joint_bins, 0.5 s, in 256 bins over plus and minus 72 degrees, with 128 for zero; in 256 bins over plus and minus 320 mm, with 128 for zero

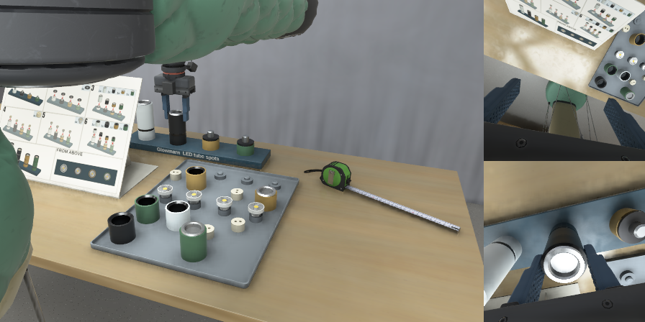R joints 86 15 -104 63 93 -74 57, 964 -21 112, 0 0 -100, -16 -99 0, 51. L joints 108 50 -88 122 -73 97 -107, 617 174 483, 0 0 -100, 0 -100 0, 110. Torso joints 814. Camera -150 -400 511, 89 14 -43, 16 -99 1

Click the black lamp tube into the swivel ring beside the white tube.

127 127 128 126 128 128 127 93 128 128 128 127 128 128 127 255 128
